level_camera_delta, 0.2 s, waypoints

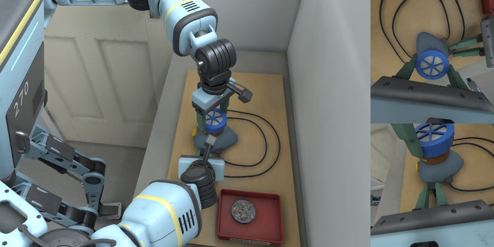R 22 700 455, 8 61 79, 100 0 -10, 17. L 51 625 527, 0 100 0, -74 0 -68, 75. Base. Camera 1552, -3 77 63, 100 4 0

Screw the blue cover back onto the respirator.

R500500500500500500483 L500502500500500501510 B500500500
